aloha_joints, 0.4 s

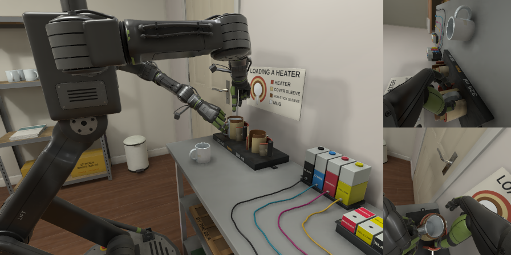R joints 92 7 -105 66 93 -40 12, 582 90 172, -2 3 -100, 65 76 1, 82, tips 15 -2 125, 24 95 126, 6 96 125, -10 40 66, -21 40 59. L joints 68 47 -99 108 22 -23 -6, 511 91 82, 71 0 -70, 0 100 0, 35, tips 15 -22 124, 24 -72 126, 6 -72 125, -10 -40 66, -21 -39 59. Torso joints 382. Base. Camera 100 -707 394, 30 90 -32, 94 -33 -5
[1.186, 0.824, -1.732, 1.886, 0.389, -0.401, -0.103, 0.36, 0.015, -0.022, 0.124, 0.024, -0.072, 0.126, 0.006, -0.072, 0.125, -0.010, -0.040, 0.066, -0.021, -0.039, 0.059, 1.607, 0.118, -1.833, 1.146, 1.618, -0.702, 0.208, 0.86, 0.015, -0.002, 0.125, 0.024, 0.095, 0.126, 0.006, 0.096, 0.125, -0.010, 0.040, 0.066, -0.021, 0.040, 0.059, 0.382, 0.000, 0.000, 0.000]

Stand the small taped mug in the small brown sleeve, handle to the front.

[1.234, 0.953, -1.745, 2.041, 0.422, -0.430, -0.121, 0.28, 0.016, -0.029, 0.123, 0.023, -0.067, 0.125, 0.006, -0.068, 0.124, -0.010, -0.040, 0.065, -0.022, -0.039, 0.059, 1.618, 0.200, -1.853, 1.307, 1.561, -0.677, 0.261, 0.78, 0.015, 0.002, 0.125, 0.024, 0.091, 0.126, 0.007, 0.091, 0.125, -0.010, 0.040, 0.065, -0.021, 0.040, 0.059, 0.383, 0.000, 0.000, 0.000]
